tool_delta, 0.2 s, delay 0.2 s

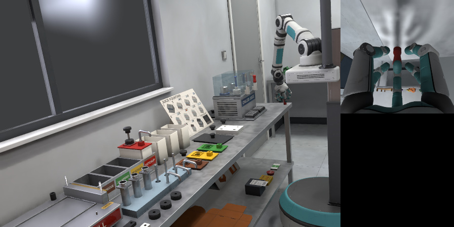R 860 561 2557, 30 90 32, 6 -35 94, 38, tips 0 -41 147, 39 -12 147, 17 23 147, 7 -10 126, -27 -8 147. Base. Camera 616, -3 21 98, 99 14 0

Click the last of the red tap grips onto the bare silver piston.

R502497507500500500500i500500500m500500500r500500500l500500500 B500500500
